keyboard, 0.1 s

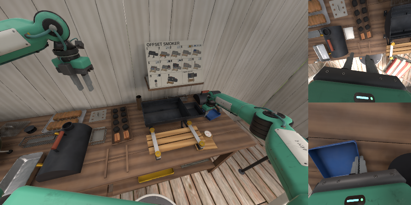R 435 661 593, 0 100 0, -89 0 -45, 2. L -291 239 369, 0 100 0, 99 0 -12, 36. Base. Head 6 41. Camera 680, 0 66 75, 100 0 0

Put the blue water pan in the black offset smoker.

R> r15 q2 x2
